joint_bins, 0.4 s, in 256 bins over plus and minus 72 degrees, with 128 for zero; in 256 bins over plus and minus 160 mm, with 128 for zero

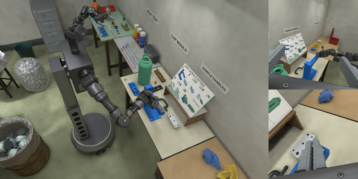R joints 24 48 -25 105 -28 -89 -79, 579 -523 242, 52 -63 -57, -77 -63 0, 3. L joints 68 70 -14 132 -43 23 -68, 407 224 710, 37 -92 -7, -93 -37 -9, 110. Torso joints 843. Base. Camera -52 -1175 1505, 31 58 -76, 90 -44 3

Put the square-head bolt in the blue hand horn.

128 129 126 127 128 129 129 0 128 128 128 128 128 128 128 255 128 128 128 128
